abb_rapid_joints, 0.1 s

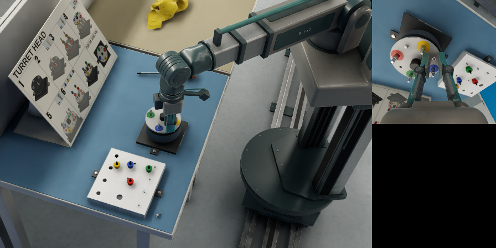R joints -25 90 64 64 0 -91 -160, 580 251 889, 0 0 -100, -9 100 0, 15. Torso joints 622. Camera 724 1187 2065, -13 -62 -78, -99 12 7
MoveAbsJ [-25.4,90.5,63.5,63.5,-0.2,-90.6,-159.6], vmax, fine, tool0;
g_MoveTo 15.1;
Set_torso [621.6];

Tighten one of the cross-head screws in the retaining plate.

MoveAbsJ [-25.4,90.5,63.5,63.5,-0.2,-90.7,-167.8], vmax, fine, tool0;
g_MoveTo 6.2;
